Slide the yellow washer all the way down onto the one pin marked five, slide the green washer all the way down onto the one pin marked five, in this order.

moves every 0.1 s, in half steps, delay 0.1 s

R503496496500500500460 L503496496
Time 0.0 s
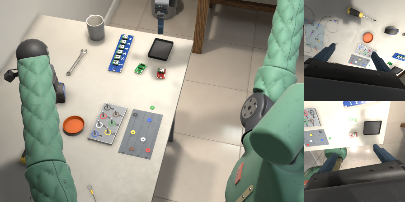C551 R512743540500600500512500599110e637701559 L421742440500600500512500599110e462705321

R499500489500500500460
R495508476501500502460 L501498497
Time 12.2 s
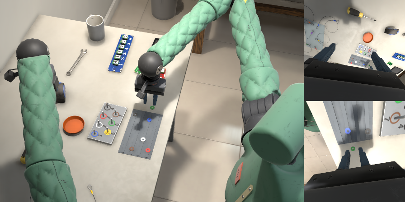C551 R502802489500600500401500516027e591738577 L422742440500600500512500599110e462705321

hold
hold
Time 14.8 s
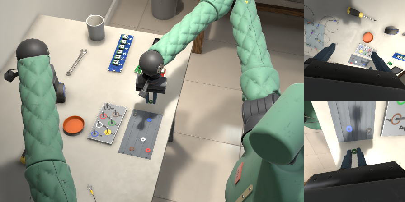C551 R501800489499600500401499512017e592738577 L422742440500600500512500599110e462705321

R420484437e382394451
R411494433e376408443 L501498497
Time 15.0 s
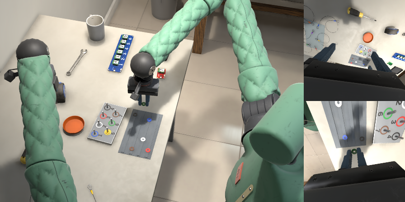C551 R493798483500600501401500512017e581726573 L421742440500600500512500599110e462705321

R404496427e366418432
R403496425e369436429
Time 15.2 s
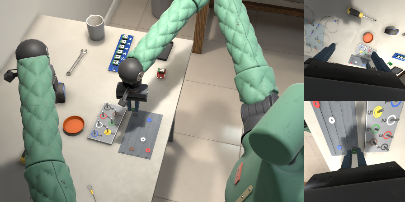C551 R482798475501600501401500512017e568715567 L421742440500600500512500599110e462705321

R409498429e380456430
R422500438e397472437
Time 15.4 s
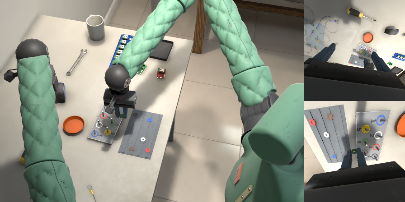C551 R472797467500600500401500512017e555707559 L421742440500600500512500599110e462705321

R444504454e424490455 L504496498
R471512477 L504496500
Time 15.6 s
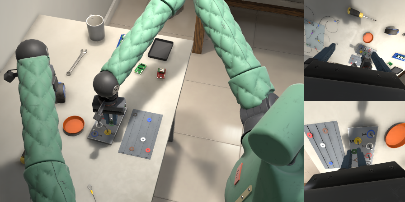C551 R464798461500600500401500512017e544702552 L421742439500600500512500599110e462705321

R489516492
R499506498
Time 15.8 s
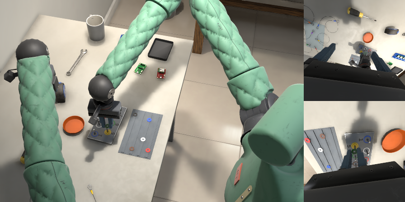C551 R461800459500600500401500512017e539702549 L421742440500600500512500599110e462705321

hold
hold
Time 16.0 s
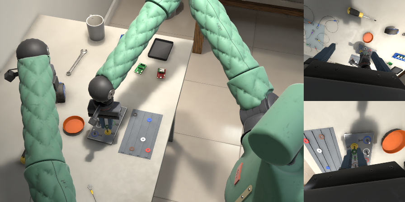C551 R461801459500600500401500512017e538702549 L422742440500600500512500599110e462705321

R501498497
L501498497
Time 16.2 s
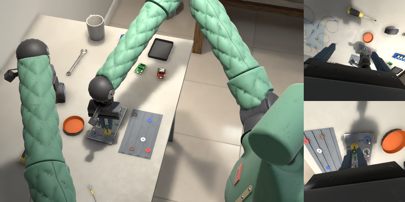C551 R461800459500600500401500512017e538702549 L421742440500600500512500599110e462705321

hold
hold
hold
